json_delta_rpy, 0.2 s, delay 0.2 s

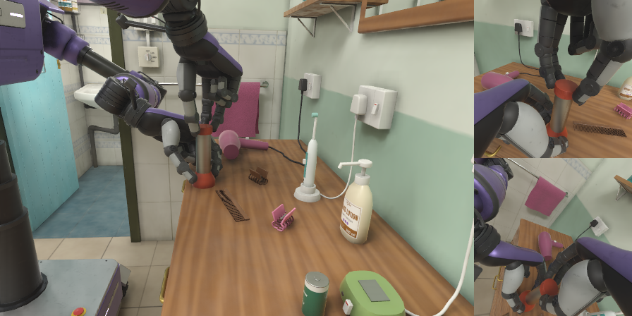R 727 -179 177, 0 -2 -100, 52 86 -1, 39, tips 28 46 218, 42 111 220, 11 112 219, -17 74 98, -39 73 89. L 721 -175 32, 39 -54 -74, -82 -57 -1, 49, tips 32 -45 217, 42 -115 219, 11 -124 218, -18 -75 98, -39 -73 89. Camera 745 -990 364, 9 94 -33, 100 -8 3

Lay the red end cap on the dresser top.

{"right": {"position": {"x": 0.1, "y": -0.6, "z": 0.1}, "rotation": {"roll": 0.4, "pitch": 0.1, "yaw": 12.3}, "grip": 0.15, "thumb": {"thumb_x": -0.9, "thumb_y": -0.6, "thumb_z": -0.8}}, "left": {"grip": 0.20}}
